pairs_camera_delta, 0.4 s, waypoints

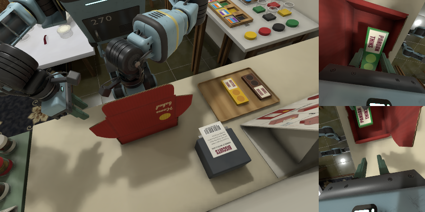R -234 14 507, 31 44 85, 33 78 -53, 30. L -67 -9 575, 8 54 84, -33 -78 53, 48. Base. Camera 568, -8 -54 -84

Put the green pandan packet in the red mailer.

L: position x=+6 y=+35 z=+50 grip=-2
